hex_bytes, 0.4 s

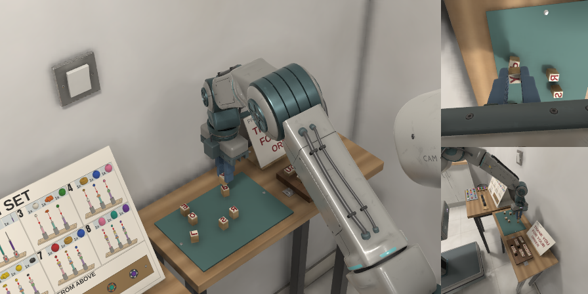R -19 991 1080, 0 100 0, 63 0 -78, 16. Base. Camera 1056, -2 64 76, 100 3 0

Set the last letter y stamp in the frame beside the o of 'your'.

C1E9B17DD7EB80D7E4FFF800800800
